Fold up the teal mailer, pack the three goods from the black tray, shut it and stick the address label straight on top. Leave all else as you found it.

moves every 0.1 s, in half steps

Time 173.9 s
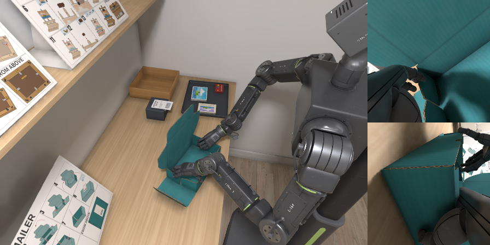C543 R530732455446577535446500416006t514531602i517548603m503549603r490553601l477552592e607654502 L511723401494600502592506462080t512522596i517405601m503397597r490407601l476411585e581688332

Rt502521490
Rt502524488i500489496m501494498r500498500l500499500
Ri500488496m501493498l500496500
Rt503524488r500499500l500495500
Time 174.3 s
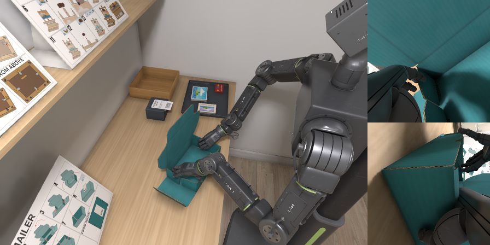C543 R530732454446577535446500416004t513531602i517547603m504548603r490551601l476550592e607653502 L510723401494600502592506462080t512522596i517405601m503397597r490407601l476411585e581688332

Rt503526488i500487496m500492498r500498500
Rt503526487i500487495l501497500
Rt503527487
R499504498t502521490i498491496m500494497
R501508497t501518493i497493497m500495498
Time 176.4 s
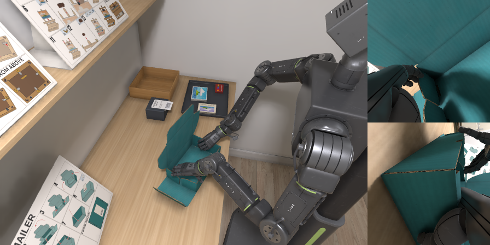C543 R530734453449579534445501416007t510526604i517545604m503546604r490548601l478546592e606654502 L511723401494600503592507462080t512523596i518398596m503397597r490397594l476401577e581688332

Rt500494500r500495498l500502500
Rt500493500m500495497r501495498l500503500 Lm500503502
Rt500493500r501495498
Rt500493500r501495497l500503500
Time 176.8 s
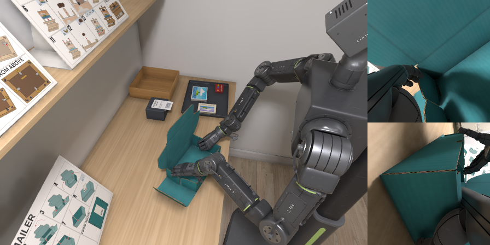C543 R530734453448579534446500416012t510518604i517542603m504542602r490543599l478550592e606654502 L510723401494600503592507462080t513524596i518398596m504397597r490397594l476401577e581688332

Rt500497500i500497499r501495497l500503500
Lm500504502
hold
hold
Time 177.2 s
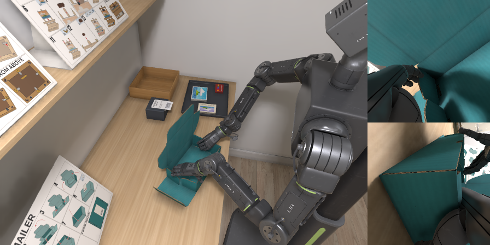C543 R530734453448578534446500416014t510514604i518541603m504541601r491541598l478552592e606654502 L510723401494600503592507462080t513524596i518398596m503397597r490397594l476401577e581688332

R501506502502500506500 L501504502499500496500
R499510503504500509500 L501504502498500494500
R499512503 L500506504497500493500
R501516502t501507500i500498499l500504500
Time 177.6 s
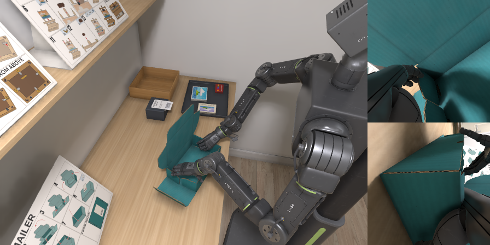C543 R530734453446577534446499416014t510514604i518540602m504540600r491540598l478553592e607655501 L510723401495600502592506462080t513524596i518398596m503397597r490397594l476401577e581688332

R501518502i500497499 L499508503
R501520502504500505500m500498499r500497498l500504500
R499520503t501506500i500497498m500497498l500504500
R499522503t500506500r500497498l500504500 Lm501504502
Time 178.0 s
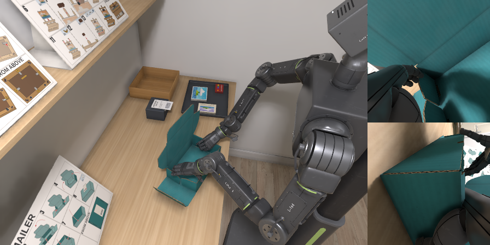C543 R530734452446578533447499415007t510520604i518539602m504540600r491539597l478558592e606655501 L511723401495600502592506462080t513524596i518398596m503397597r490397594l476401577e581688333

Rt500505500l500504500
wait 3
Rt500500499i500499499m500499499r500499499l500501500
Rt501500500i500500501m500500501r500500501l500499500
Rt500499500i500501500m500501500r500501500l500501500
R500520504t500499500i500502500m500502500r500502500l500502500
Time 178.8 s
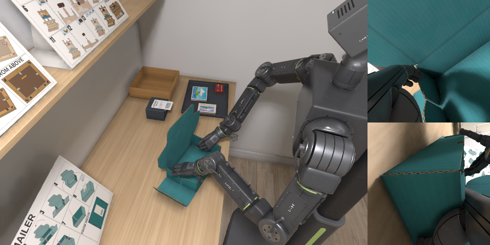C543 R530734452447578533447499415009t510519604i518540602m503540600r490540598l478561592e606655501 L511723401495600502592506462080t513524596i518398596m504397597r490397594l476401577e581688333

Rt500498500i500503500m500503500r500503500l500503500 Lm500505503
Rt500497500i501503500m500503500r500503500l500503500
Rt502495500i501513502m499513503r499512503l500506500
Rt503496500i500515503m500514504r499512503l499505500
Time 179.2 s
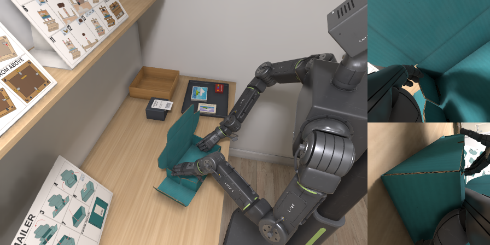C543 R530734452448578533446500416017t510515604i519544602m503545601r490545598l478565592e606655501 L511723401495600502592506462080t513524596i518398596m504397597r490397594l476401577e581688333

Rt504498500i500514503m500514504r500511503l499503500
Ri499508502r500509502l499499500
Rt502501500i499504501m500504501r500507502l500497500
Rt501502500m500502501l500496500
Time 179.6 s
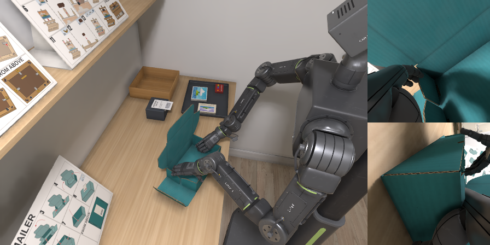C543 R530734452448578533446500416034t513513604i519559605m503559605r490558602l477567592e605655501 L511723401495600502592506462080t513524596i518398596m504397597r490397594l476401577e581688333

Ri499501500l500496500 Lm500506503
Rt501503500
Ri500501500m500501500
hold
Rt500502500
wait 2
L500506500
Rt499501501 L502502499
L504500499
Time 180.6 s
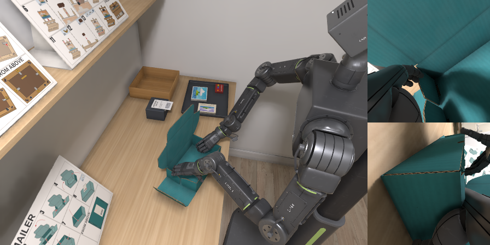C543 R530734452448578533446500416033t513515604i518560605m503560605r490560602l477563592e606655501 L511723401495600502592505462080t513524596i518398596m503397597r490397594l476401577e581688333

L503498497
R499520503 L503498497
Rt500502500
Lm500503501
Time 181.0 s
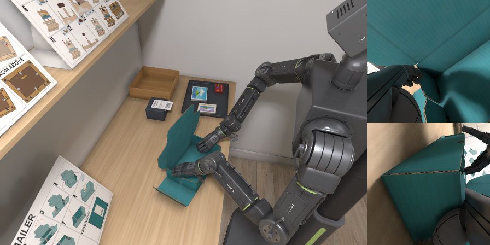C543 R530734452448578533446500416033t512515605i518560605m503561605r490560602l477563592e606655501 L512722401496600502592504462080t513524596i518398596m504400599r490397594l476401577e581688332

Rt501502499 Lm500502500
Lm500501500
hold
Lm500499499
hold
Lm499498499
Lm500498499
L497502503m500498499
Rt500500501
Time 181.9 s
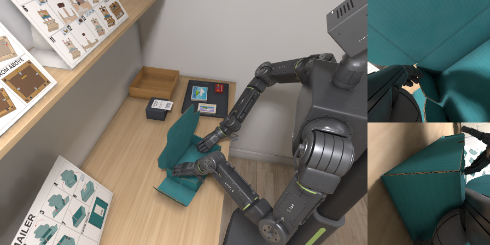C543 R530734452448579533446500416032t513516604i518560605m503561605r490560602l477563592e606655501 L511722401497600501592503462080t513524596i518398596m503398597r490397594l476401577e581688333

L497502503m500499500
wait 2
Rt501501500
hold
R500516504t501495499i500505500m500505500r500506500l500505500
R500510506t501494499
R501504508t500494499
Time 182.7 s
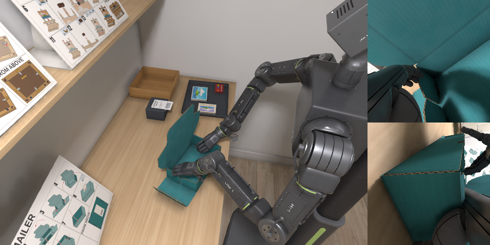C543 R530734452448578533446500416040t513511604i518564605m503564605r490564602l477567592e606655501 L511722401497600501592504462080t513524596i518398596m503398597r490397594l476401577e581688333

R501500508t500496500
R501498508
R503500507
R503502507
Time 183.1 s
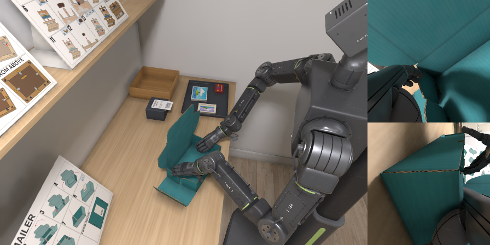C543 R530734453446577535446500416046t513507604i518565605m503565605r490566602l477568592e607655502 L511722401497600501592504462080t513524596i518398596m503397597r490397594l476401577e581688333

R504506505t500501500
R503510503t500502500
R503514501
R501516502t500502500
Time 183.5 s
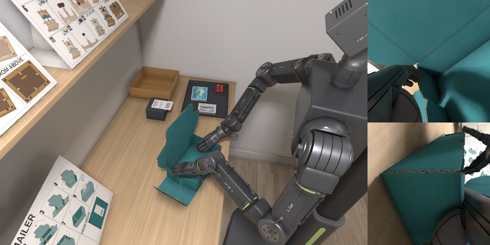C543 R530734454446576535446500416045t513508604i518565605m503565605r490566602l477568592e608655501 L511722401497600502592504462080t513524596i518398596m503396597r490397594l476401577e581688333

R501518502t499502500
R500518500
R500520500t500502500 Lm500503502
R498522501
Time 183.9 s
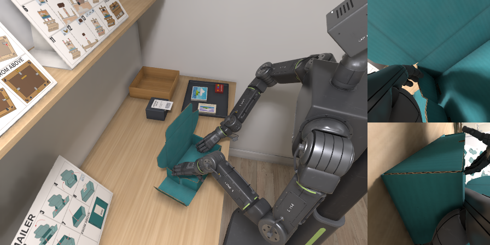C543 R530734453447577534446500416044t512509604i518565605m503565605r490566602l477568592e607655501 L511722401496600501592504462080t513524596i518398596m503396597r490397594l476401577e581688333

Lm500504502
R499522503t500502501
R499522503
Lm500504502
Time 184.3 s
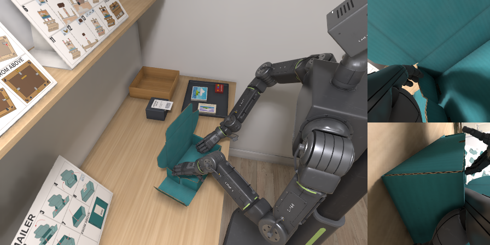C543 R530735453447578533446500416043t512510605i518565605m503565605r490566602l477568592e606655501 L511722401496600502592504462080t513524596i518398596m503396597r490397594l476401577e581688333

Rt501501500 Lm500504502
Lm500505502
hold
hold
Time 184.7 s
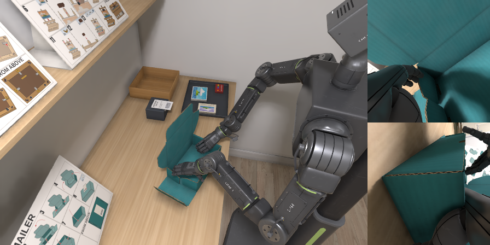C543 R530735453448579533446500416042t512510605i518565605m503565605r490566602l477568592e606655501 L511722401496600502592504462080t513524596i518398596m503397597r490397594l476401577e581688333

R500504506t501500500
R502488510
R502470510
R501456508
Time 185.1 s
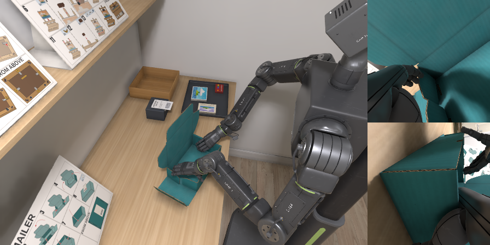C543 R530732454446577535446500416043t513510605i518565605m503565605r490566602l477568592e608654502 L511722401496600502592504462080t513524596i518398596m503399598r490397594l476401577e581688333

R503462503 Lm501502501
Rt499501500
R502494499t499503500 Lm501501500
Re494494500
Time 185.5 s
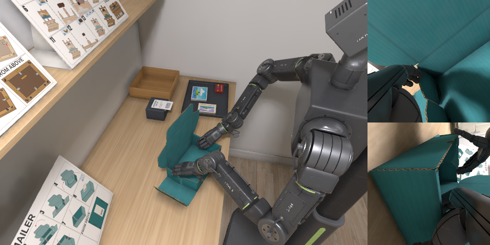C543 R531729455444575535446500416041t512512605i518565605m503565605r490566602l477568592e609652504 L511722401496600502592504462080t513524596i518398596m504399597r490397594l476401577e581688333

hold
Lm500500501
hold
Lm499500501
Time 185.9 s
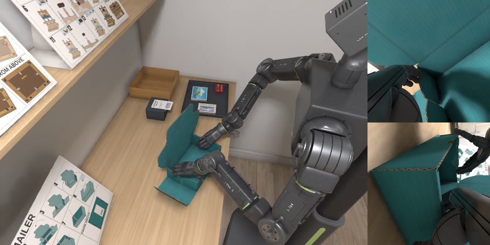C543 R531729455444575535446500416040t512513605i518565605m503565605r490566602l477568592e608652504 L511722401496600502592504462080t513524596i518398596m504399598r490397594l476401577e581688333

R509478495t500495500i500505500m500505500r500505500l500504500 L502492499m499500500
R522440485 L503476497m499499500
R532410472496502495500i500505500l500504500 L503452497499502498500m500499500
R534398461491504488500 L502430495500506500500
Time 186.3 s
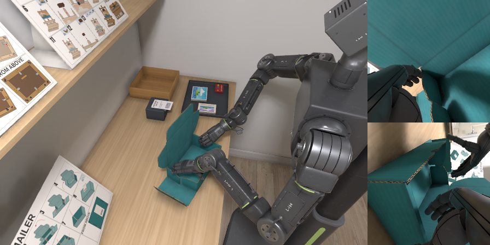C543 R534718452446576535446499416049t512508605i518570605m503570605r490571602l477572592e609647507 L511717401497600501592503461080t513524596i518398596m503398598r490397594l476401577e580688333

R522412457486508480500 L499426492501514504500
R505440457481510473500 L499440487504522505500
R488466458477512468500 L498460484505528507500
R478484461474514467500 L496476480505530509500
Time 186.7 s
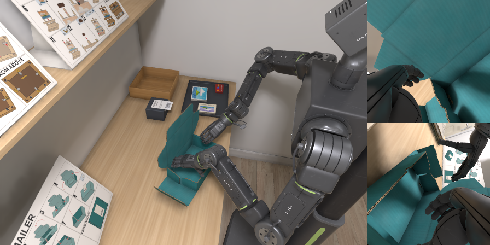C543 R535709445460587528440498420050t512508605i518571605m503570605r490571602l477573592e604640509 L511708399494600504586507450080t513524596i518398596m503397598r490397594l476401577e577687329

R474496461474514465500 L498484479505532509500
R474504461474514465500e435476476 L500488478505532509500
R470512460474514465500 L500490478505532509500
R466522457472514468500 L500492478507532508500
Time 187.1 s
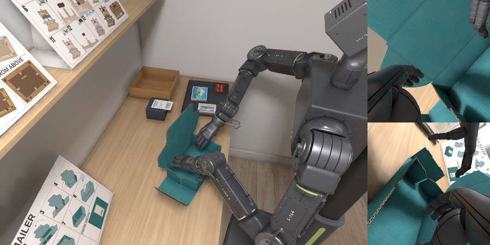C543 R530711438481597516434499425050t512508605i518571605m503570605r490571602l477573592e594636505 L510706396490599508575513435080t513524596i518398596m503397598r490397594l476401577e574684319

R464542456473512470500 L498494479507532508500
R464568456475510473500 L498494479505532509500
R471592464479508480500 L498494479505532509500
R483612479 L498494479505532509500
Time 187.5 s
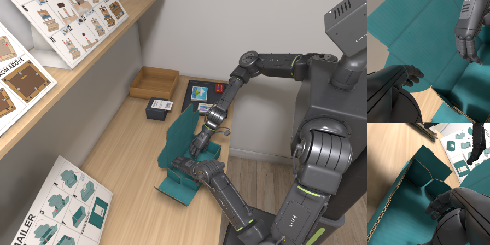C543 R525723431497600502429500429050t512508605i518571605m503570605r490571602l477573592e583639497 L510705393487598514560519422080t513524596i518398596m503397598r490397594l476401577e571678309

R495606491494502496500 L501496480507532508500
R501580497 L501496480505532509500
R504550500500500500500 L501496480505532509500
R504530500 L499494481505532509500
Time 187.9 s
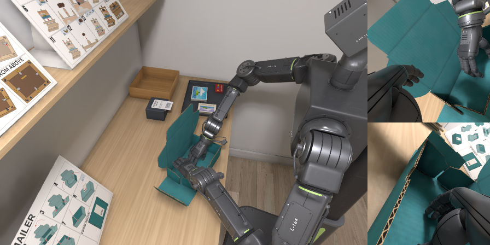C543 R524736430499600501429499430050t512508605i518571605m503570605r490571602l477573592e581647490 L509704390485597519542524413080t513524596i518398596m503397598r490397594l476401577e567671300

R503518503 L498494479507532508500
R505510507501496502500 L498494479507532508500
R506512510500490500500t501501500 L496496480505532509500
R509512518500484500500m501501500 L495496483505532509500
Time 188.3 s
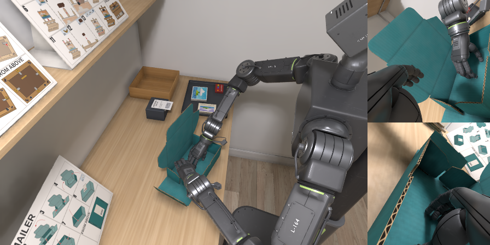C543 R524737430499600501431499427050t513508604i518572605m503571605r490571602l477573592e580646489 L509703386484595526523529407080t513524596i518398596m503397598r490397594l476401577e562663293

R511512522500480500500 L495496483505532509500
R510512526500478500500i500499500 L497496482505532509500
R508510531501480502500t497496500i500498500m500499500 L499496486505526507500
R505510530501486502500t495493500
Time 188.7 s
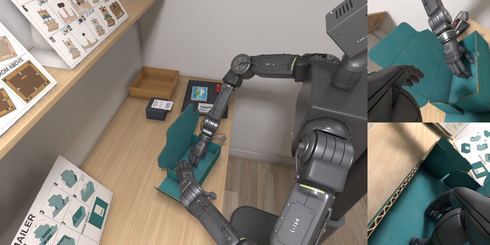C543 R525737433498600500440499420044t518515604i518572605m504572605r490571602l477573592e572636486 L508703383485594532506533406080t513524596i518398596m503397598r490397594l476401577e559657290

R504514526503490501500t493490500i499498500m500498500 L500498500501508502500
R507520517t492489500
R505524513t491488500
Rt491487500i499497500
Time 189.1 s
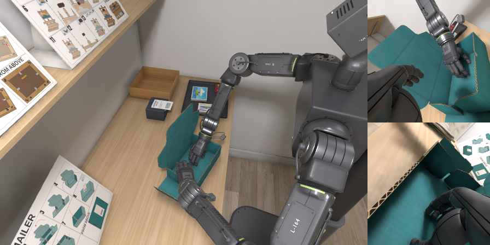C543 R525737434498600500443499418045t517514603i518572605m504572605r490571602l477573592e568632482 L508703383485594532503533406080t513524596i518398596m503397598r490397594l476401577e558657290

Rt490486500
Rt489485500m500498501
Rt489484500i500496500m500498501
Rt488483500
